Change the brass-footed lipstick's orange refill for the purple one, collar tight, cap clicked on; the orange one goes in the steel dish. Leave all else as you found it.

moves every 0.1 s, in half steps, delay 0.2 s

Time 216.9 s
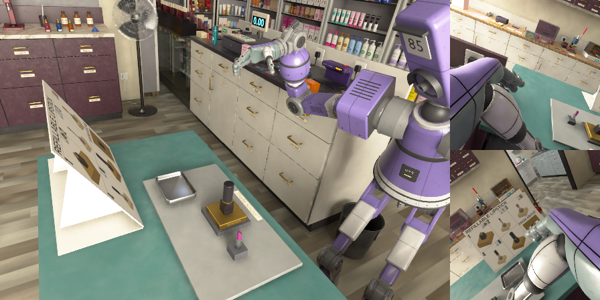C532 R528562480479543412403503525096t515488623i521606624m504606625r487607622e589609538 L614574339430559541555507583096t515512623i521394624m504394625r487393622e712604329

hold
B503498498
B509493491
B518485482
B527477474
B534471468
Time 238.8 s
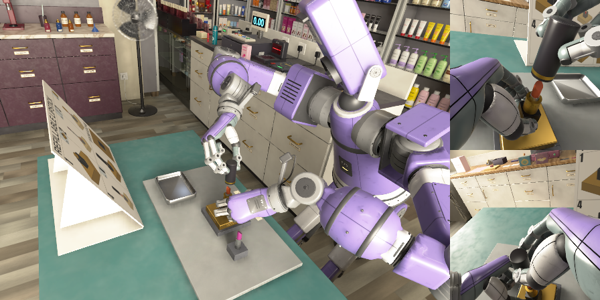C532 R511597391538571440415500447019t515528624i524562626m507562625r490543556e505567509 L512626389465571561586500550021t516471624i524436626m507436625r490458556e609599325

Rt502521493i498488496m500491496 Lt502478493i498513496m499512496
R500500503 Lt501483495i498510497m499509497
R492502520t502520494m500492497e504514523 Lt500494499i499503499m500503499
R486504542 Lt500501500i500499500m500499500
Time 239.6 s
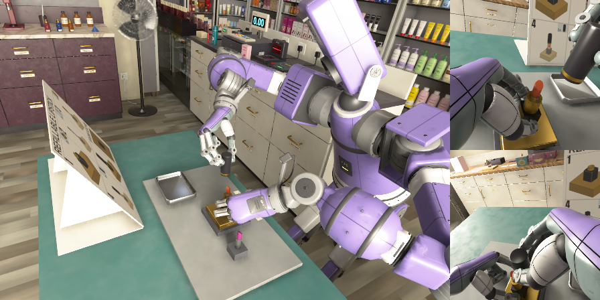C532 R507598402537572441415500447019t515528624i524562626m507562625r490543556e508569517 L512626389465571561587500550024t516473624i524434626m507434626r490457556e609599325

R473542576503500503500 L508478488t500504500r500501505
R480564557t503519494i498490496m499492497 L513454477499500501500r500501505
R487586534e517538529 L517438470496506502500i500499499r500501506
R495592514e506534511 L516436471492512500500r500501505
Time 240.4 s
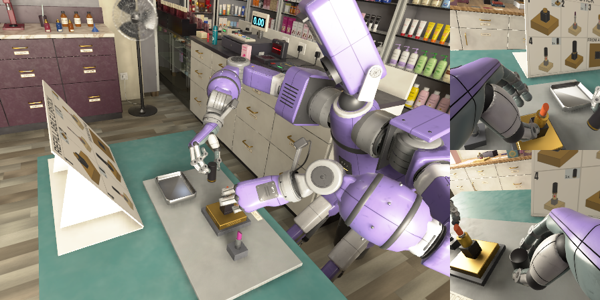C532 R499623422536573442415499447019t515528624i524562625m506562625r490543556e519581537 L516612383470575559591504540035t515478624i524428625m507428626r490460565e615590322

R500512500 L497480497466548504500e480476501
Rt502522493m500491496 L499476499458562504500e466472504
R500502500 L499472499451572506500e455472507
L500472500448580506500
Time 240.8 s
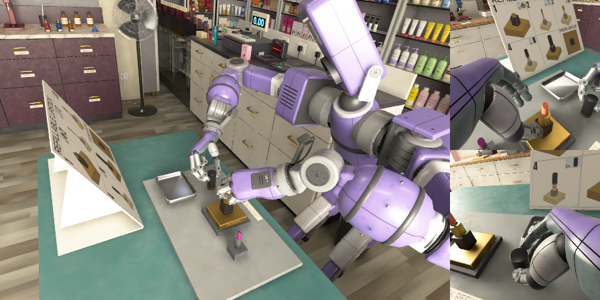C532 R500628422536573442415499447019t515529624i524562626m505562625r490543556e519583536 L516608381485586549599512509035t515478624i524428625m507428626r490460566e612586322

L499474501449584508500
L497478506454588509500
Rt502521493i498488496m500492497 L496484510464592510500
L495490514472598507500e423492533
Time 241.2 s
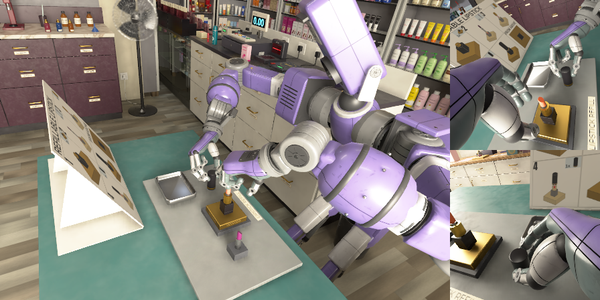C532 R500628422536573442415499447019t515528624i524562626m506561625r490543556e519583536 L517602380500598519586509450035t516478624i524428625m507428626r490460566e601581325

Re499492499 L491498519483600506500e419496540
L488502522490600505500e413500550
L485506522497598503500e414498557
L485510525500600500500
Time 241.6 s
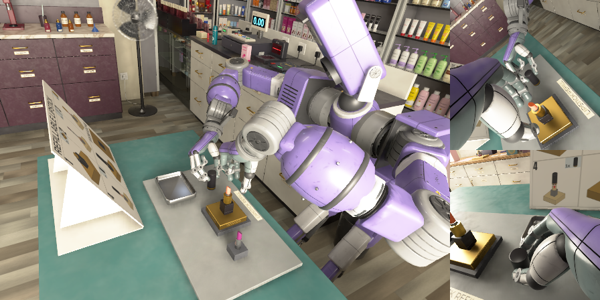C532 R500628423536573442415499447019t516528624i523562626m506562625r490543556e519582536 L516601383500600501533501405035t516478624i524428625m507428626r490460566e585579332

L487508523500594500500
L488506522497582500500e437474568
Rt501521493 L491506516497564500500e458462554
L493508510497548500500e473466541
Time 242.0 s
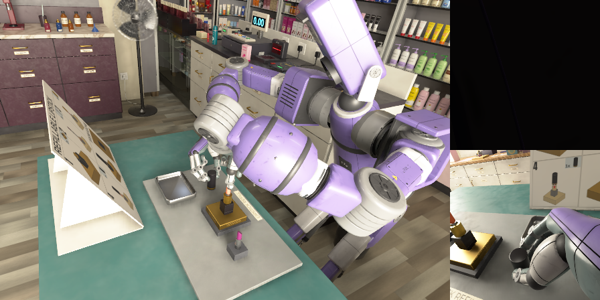C532 R500628422536573442415499447019t516528624i523562626m506562625r490543556e519582536 L513602388500600501465501407035t516478624i524428625m507428626r490460566e568579345

L495520509500538500500e480482530
Rm500492497 L495532506500530500500e484496523
L497546503499518501500e493498507
L499556501e503508494
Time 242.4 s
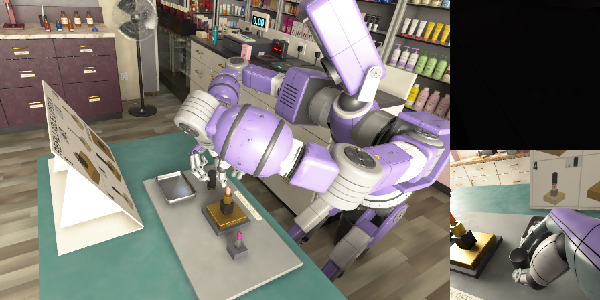C532 R500628422536573442415499447019t515528624i523562626m506562625r490543556e519582536 L512605390500600501435501424035t516478624i524428625m507428626r490460566e560573355

L500556500500500500500e501516493
L499546499
L499528499
Rt501520494
